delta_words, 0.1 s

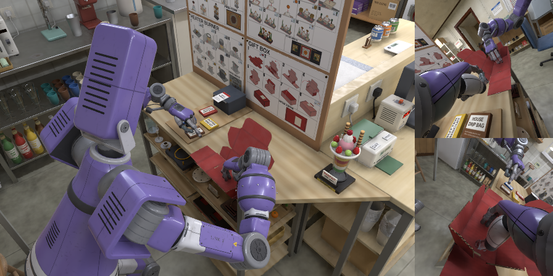R 40 933 811, 0 100 0, -59 0 81, 43, tips 15 18 124, 24 76 125, 6 76 125, -10 40 66. L -123 887 1051, 31 93 -21, -77 38 52, 0, tips 33 -79 94, 29 -111 121, 5 -40 65, -9 -37 59. Base. Camera 1800, -4 66 75, 100 6 0

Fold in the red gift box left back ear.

R down 8 near 1 tipaway 0 close 3t499504500i500501500m499500501r500500501 L right 25 down 17 away 5 cw 1t500501500i500501500m500500500r500500500 B500500500
